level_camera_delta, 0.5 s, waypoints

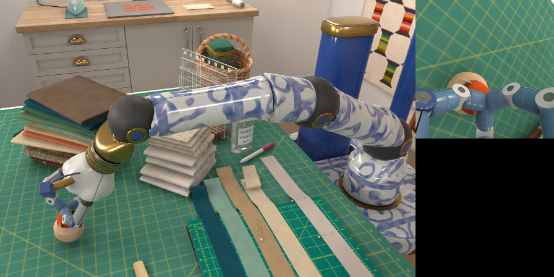R -263 463 479, -60 80 4, -32 -30 90, 0, tips 0 -6 133, 7 4 133, -6 3 133. Camera 545, 0 54 84, 100 -1 0

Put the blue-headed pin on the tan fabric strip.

R500495500t500505496i493496495m506497495
